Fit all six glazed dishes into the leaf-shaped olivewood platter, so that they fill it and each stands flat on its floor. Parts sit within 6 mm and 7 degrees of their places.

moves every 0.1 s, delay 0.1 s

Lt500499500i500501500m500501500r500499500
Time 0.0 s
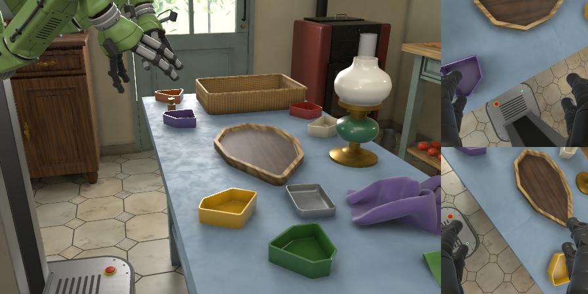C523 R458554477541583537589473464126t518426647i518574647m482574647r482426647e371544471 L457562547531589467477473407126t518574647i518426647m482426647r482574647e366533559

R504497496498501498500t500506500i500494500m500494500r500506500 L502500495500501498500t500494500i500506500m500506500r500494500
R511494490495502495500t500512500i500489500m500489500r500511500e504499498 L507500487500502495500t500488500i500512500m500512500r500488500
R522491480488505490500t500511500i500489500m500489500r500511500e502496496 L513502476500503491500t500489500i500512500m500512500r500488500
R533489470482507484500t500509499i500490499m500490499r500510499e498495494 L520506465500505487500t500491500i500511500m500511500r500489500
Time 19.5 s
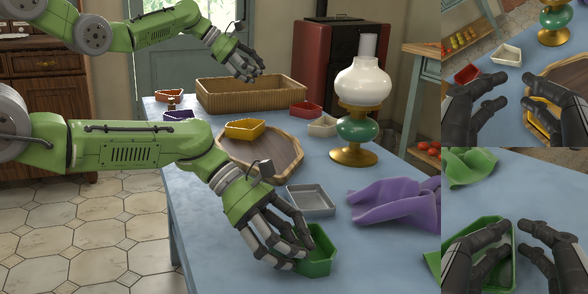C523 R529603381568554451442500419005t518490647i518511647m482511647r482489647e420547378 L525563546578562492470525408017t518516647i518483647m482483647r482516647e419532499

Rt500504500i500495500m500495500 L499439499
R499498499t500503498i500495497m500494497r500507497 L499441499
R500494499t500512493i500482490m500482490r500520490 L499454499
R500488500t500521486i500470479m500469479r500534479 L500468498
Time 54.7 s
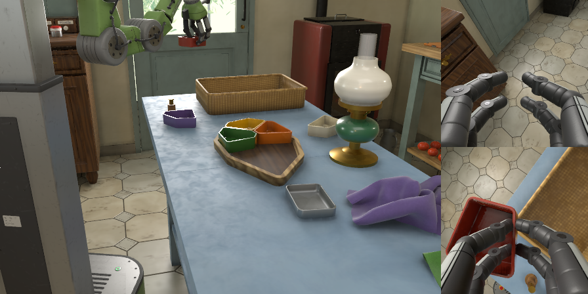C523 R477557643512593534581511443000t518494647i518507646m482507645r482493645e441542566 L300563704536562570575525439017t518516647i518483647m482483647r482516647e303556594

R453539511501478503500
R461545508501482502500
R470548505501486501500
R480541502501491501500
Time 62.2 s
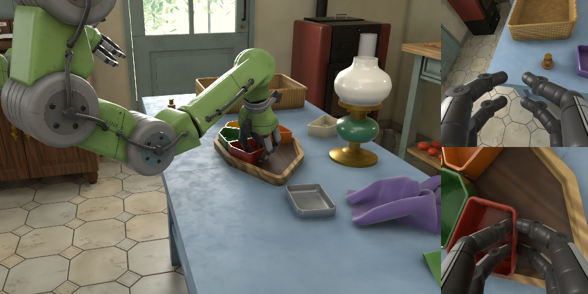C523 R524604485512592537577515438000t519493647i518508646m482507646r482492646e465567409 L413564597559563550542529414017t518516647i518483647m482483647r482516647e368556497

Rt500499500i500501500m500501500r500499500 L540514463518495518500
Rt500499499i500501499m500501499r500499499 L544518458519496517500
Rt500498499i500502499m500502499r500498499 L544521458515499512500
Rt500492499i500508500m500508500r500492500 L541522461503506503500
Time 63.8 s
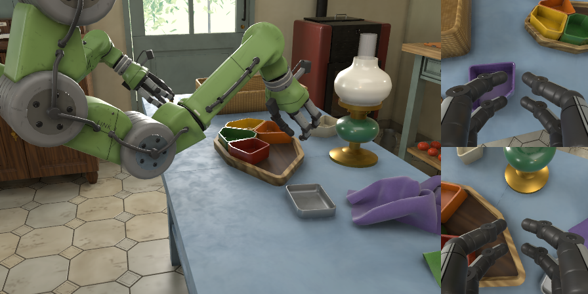C523 R548582470545580539563502423018t518483646i518517646m482516646r482483647e465566405 L457589557575566503504500400017t518516647i518483647m482483647r482516647e381564485

R546491468509513482500
R537496475508510485500
R525499482506507490500
R512500491503503494500
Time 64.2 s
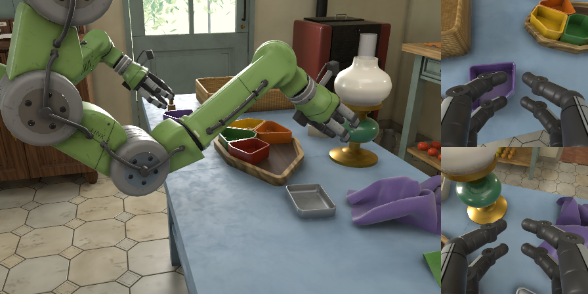C523 R567579458568563538550499413018t518483646i518517646m482516646r482483647e463571400 L457589557575566503503500400017t518516647i518483647m482483647r482516647e381564485

hold
hold
hold
hold
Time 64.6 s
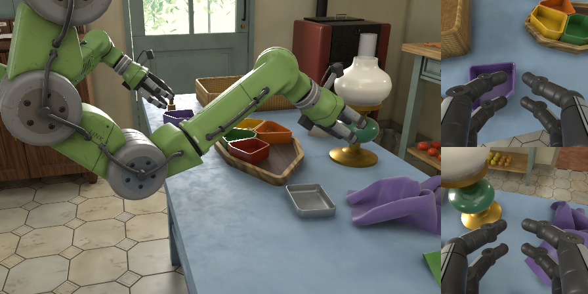C523 R569579457570560538549499413018t518483646i518517646m482516646r482483647e462572399 L457589557575566503503500400017t518516647i518483647m482483647r482516647e381564485

hold
hold
L499500499
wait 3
L511506500
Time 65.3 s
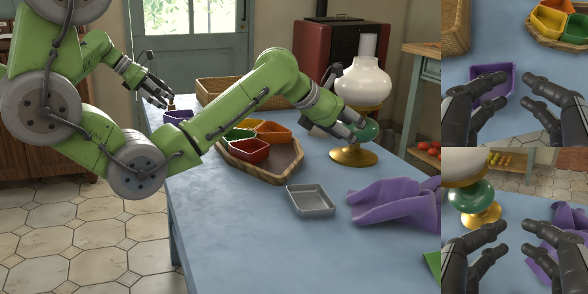C523 R569579457570560538549499413018t518483646i518517646m482516646r482483647e462572399 L457590557575566503504500400017t518516647i518483647m482483647r482516647e381564485

L523513500
R500499499 L525517500
L522518500
L515518499501500500500
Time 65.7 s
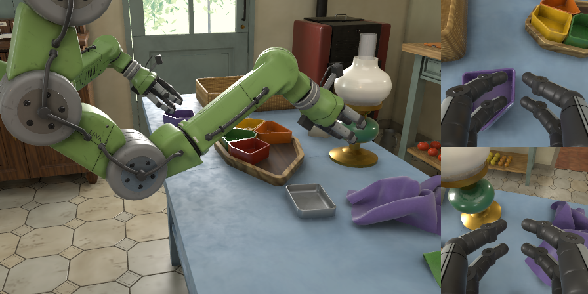C523 R569579457570560538549499413018t518483646i518517646m482516646r482483647e462572399 L464594557575566502503500400017t518516647i518483647m482483647r482516647e384563486

L508517499
L502514499
L500511499500500500500
L499506500
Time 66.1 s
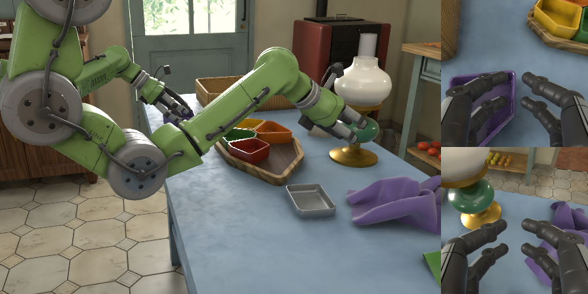C523 R569579457570560538549499413018t518483646i518517646m482516646r482483647e462572399 L469602557575566502503500400017t518516647i518483647m482483647r482516647e386564487

hold
hold
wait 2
Lt500497500i500503500m500503500r500497500
Lt500495500i500505500m500505500r500495500
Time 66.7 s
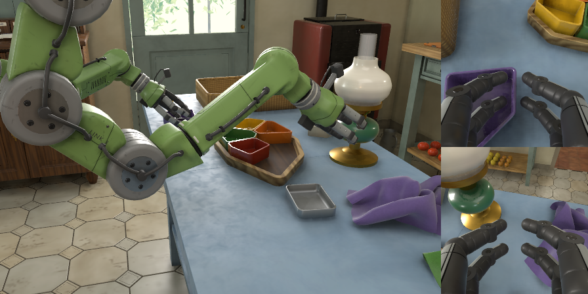C523 R569579457570560538549499413018t518483646i518517646m482516646r482483647e462572399 L469603557575566502503500400017t518516647i518483647m482483647r482516647e386564487

L500499499t500495500i500505500m500505500r500495500
Lt500495500i500505500m500505500r500495500
Lt500495500i500505500m500505500r500495500
Lt500495500i500505500m500505500r500495500
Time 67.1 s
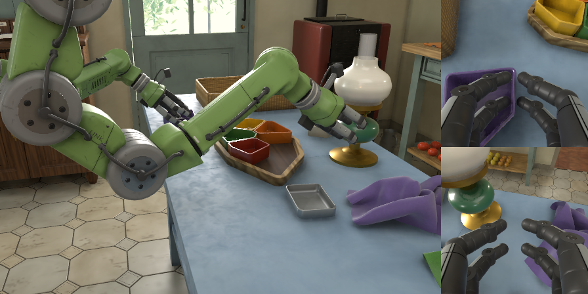C523 R569579457570560538549499413018t518483646i518517646m482516646r482483647e462572399 L469603557575566502503500400005t518510647i518489647m482489647r482511647e386564487

Lt500495500i500505500m500506500r500494500
Lt500498499i500504498m500505498r500496498
L499499499t500490494i500516491m500517491r500483491
L499494499t500480488i500529481m500531480r500469480
L499488499t500474483i500537473m500539471r500461471
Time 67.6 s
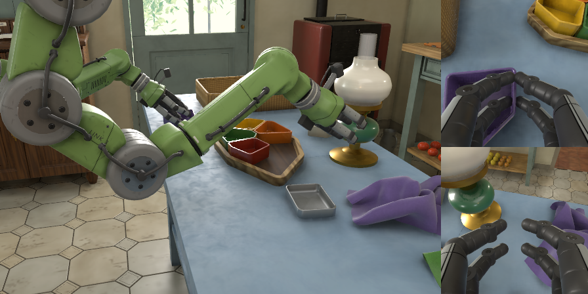C523 R569579457570560538549499413018t518483646i518517646m482516646r482483647e462572399 L469603557575566502503500400000t518506646i518494646m482492647r482508647e386564487

L500480499t500475483
L502473497t500475483
L509468489501501500500e505497496
L517468478502502500500r500463473e508500491
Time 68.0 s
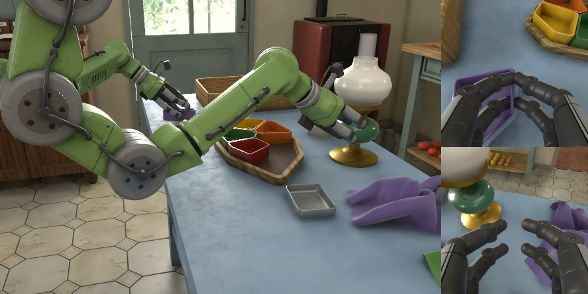C523 R569579457570560538549499413018t518483646i518517646m482516646r482483647e462572399 L469596557575566502503500400000t518504645i518495645m482492646r482506645e386563487

L527472467504502500500e510501486
L535478459505502500500e513502481
L539483454505503500500e514503480
L539487453505503500500e514503481
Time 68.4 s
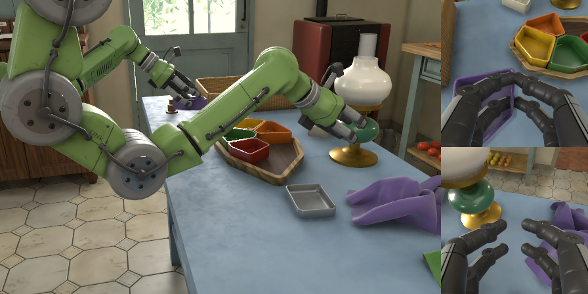C523 R569579457570560538549499413018t518483646i518517646m482516646r482483647e462572399 L481585544575566504501505400000t518504645i518495645m482492646r482506645e390563481

L540491453504503500500e514502481
L540493453504503499500e514501482
L539496453505503499500e514501482
L539498452505503499500e515500482
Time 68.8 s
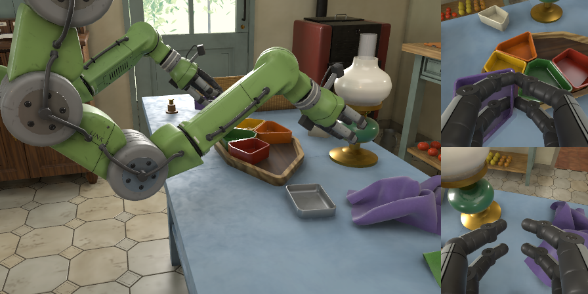C523 R569579457570560538549499413018t518483646i518517646m482516646r482483647e462572399 L499581524575566505496512401000t518504645i518495645m482492646r482506645e396564472

L539500452505503499500e516499483
Re501499501 L539503453505503499500e518500483
L537508455505503499500
L534512458505503498500
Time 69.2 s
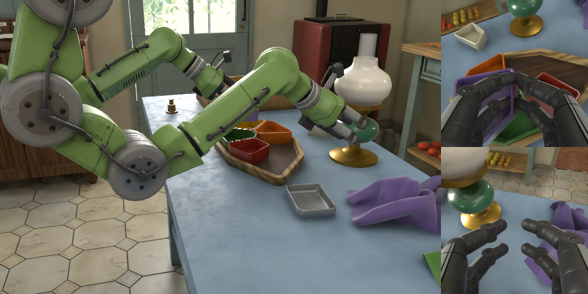C523 R569579457570560538549499413018t518483646i518517646m482516646r482483647e462572399 L516581504576565506492519402000t518504645i518495645m482492646r482506645e404564465

L525514469
L515513481502501499500
L505507491
hold
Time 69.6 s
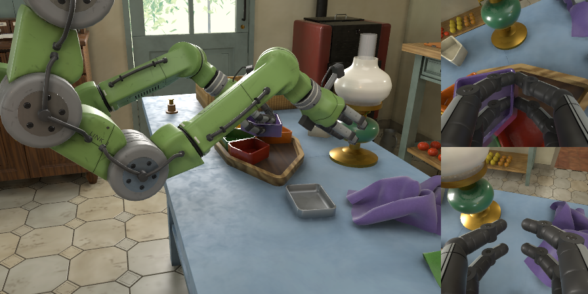C523 R569579456570560538549499413018t518483646i518517646m482516646r482483647e462572399 L528587490577564507490524403000t518504645i518495645m482492646r482506645e409564460

L498498500
hold
hold
L499499500
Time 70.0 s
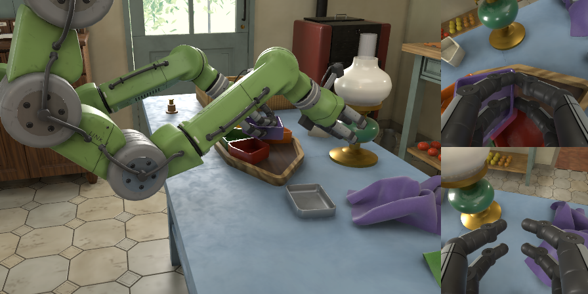C523 R569579457570560538549499413018t518483646i518517646m482516646r482483647e462572399 L529588490577563507490524403000t518504645i518495645m482492646r482506645e409564459

hold
L505499500501501500500
L516500501501503500500
L521502501501503500500
L519504501
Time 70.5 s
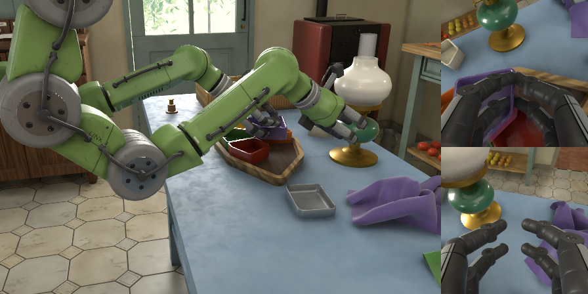C523 R569579456570560538549499413018t518483646i518517646m482516646r482483647e462572399 L532588490577563506488524404000t518504645i518495645m482492646r482506645e412562460

L512505500
L505505499
L501508499
L499510500
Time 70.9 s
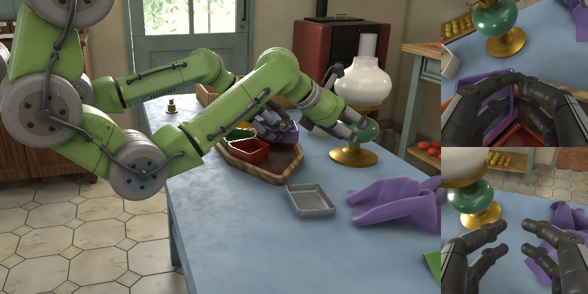C523 R569579457570560538549499413018t518483646i518517646m482516646r482483647e462572399 L539591490577564505486525404000t518504645i518495645m482492646r482506645e417559462

L499512500
L499512500
L499512500
L499511501
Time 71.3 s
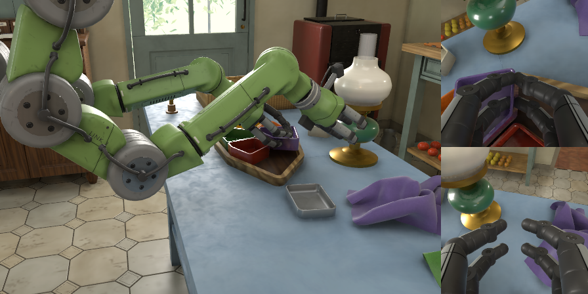C523 R569579457570560538549499413018t518483646i518517646m482516646r482483647e462572399 L539596490577564505486525404000t518504645i518495645m482492646r482506645e417560462

L499508501
L499506500
L499502500
hold
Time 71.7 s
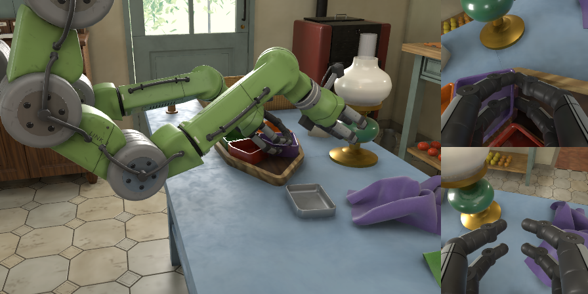C523 R569579457570560538549499413018t518483646i518517646m482516646r482483647e462572399 L539601491577564505486525404000t518504645i518495645m482492646r482506645e418560462

hold
hold
hold
L498500501
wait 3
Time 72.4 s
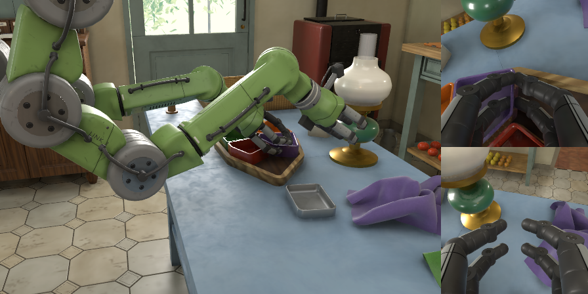C523 R569579456570560538549499413018t518483646i518517646m482516646r482483647e462572399 L539601491577563506487525404000t518504645i518495645m482492646r482506645e418560462

R501496491498501499500 Lt500478486i500532478m500535476r500466477
R505492480497502499500 Lt500491494i500517490m500520488r500482489
R510490465494503498500 Lt500506500i500497499m500499498r500502499
R514491452492505497500 Lt500512501i500489501m500492500r500510501
